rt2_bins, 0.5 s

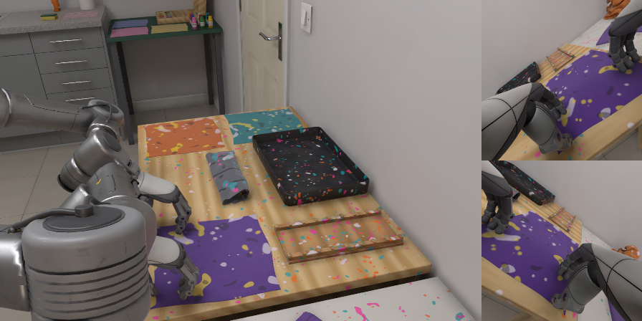R 491 -91 820, 2 1 -100, 100 -6 2, 38, tips 14 24 134, 25 77 135, 6 78 135, -11 78 131. L 500 91 819, 1 -2 -100, -100 6 -2, 38, tips 14 -24 134, 25 -78 135, 6 -78 135, -12 -79 132. Base. Camera 522 -700 1427, 17 85 -49, 97 -22 -4

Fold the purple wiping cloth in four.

0 128 128 124 128 128 128 162 128 128 128 128 128 128 128 128 128 128 128 128 128 128 125 128 128 128 161 128 128 128 128 128 128 128 128 128 128 128 128 128 128 128
